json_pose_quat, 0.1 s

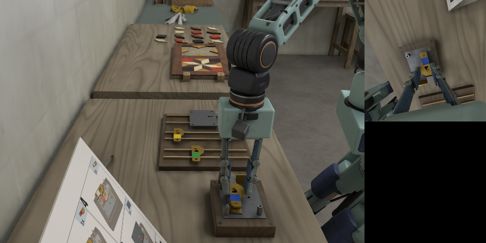R 385 430 70, 0 0 -100, 98 22 1, 32. Base. Camera 376 1044 520, 18 -87 -46, -98 -21 1
{"arm": {"position": [0.385, 0.430, 0.070], "rotation": [0.001, 0.625, 0.781, 0.003], "gripper": 0.032}, "base": [0.000, 0.000, 0.000]}

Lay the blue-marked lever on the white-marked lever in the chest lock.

{"arm": {"position": [0.385, 0.430, 0.067], "gripper": 0.023}}
